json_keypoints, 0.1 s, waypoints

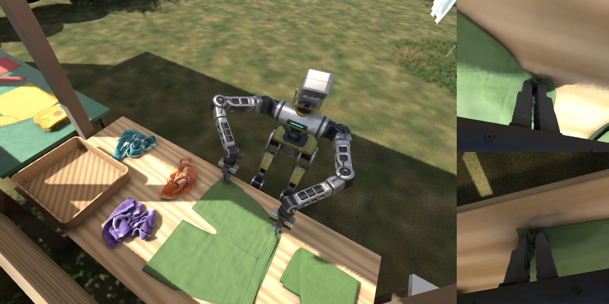R 473 -234 816, 18 -1 -98, 3 100 0, 9. L 598 144 816, 18 0 -98, 2 100 0, 5. Base. Camera 1157 118 1936, -59 -30 -75, -51 86 6
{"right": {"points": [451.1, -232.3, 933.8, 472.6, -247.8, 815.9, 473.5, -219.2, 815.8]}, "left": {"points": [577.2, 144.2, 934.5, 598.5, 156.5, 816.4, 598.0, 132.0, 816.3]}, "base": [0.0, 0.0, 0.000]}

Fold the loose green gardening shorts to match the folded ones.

{"right": {"points": [451.2, -230.2, 931.0, 472.4, -244.3, 813.0, 473.2, -218.3, 812.9]}, "left": {"points": [577.1, 142.0, 930.5, 598.0, 154.7, 812.2, 597.4, 128.4, 812.2]}}
